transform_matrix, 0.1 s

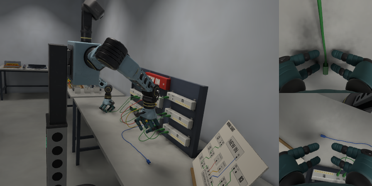R 288 -401 174, 2 1 -100, -30 95 0, 24, tips 19 -20 109, 19 20 109, -19 20 109, -19 -20 109. L 334 418 -7, 0 3 -100, -95 -30 0, 24, tips 19 20 109, 19 -20 109, -19 -20 109, -19 20 109. Base. Camera -184 -1214 589, 44 87 -22, 90 -43 9
right matrix: -0.955 -0.297 0.021 0.288 -0.297 0.955 0.010 -0.401 -0.023 0.003 -1.000 0.174; gripper: 0.024; thumb: 0.019 -0.020 0.109; index: 0.019 0.020 0.109; middle: -0.019 0.020 0.109; ring: -0.019 -0.020 0.109
left matrix: 0.297 -0.955 -0.005 0.334 -0.954 -0.297 0.026 0.418 -0.026 -0.003 -1.000 -0.007; gripper: 0.024; thumb: 0.019 0.020 0.109; index: 0.019 -0.020 0.109; middle: -0.019 -0.020 0.109; ring: -0.019 0.020 0.109
base: 0.000 0.000 0.000

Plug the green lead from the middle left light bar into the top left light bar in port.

right thumb: 0.019 -0.021 0.108; middle: -0.019 0.021 0.109
left matrix: 0.297 -0.955 -0.005 0.334 -0.954 -0.297 0.028 0.418 -0.028 -0.003 -1.000 -0.009; index: 0.019 -0.021 0.109; middle: -0.019 -0.021 0.109; ring: -0.019 0.021 0.109
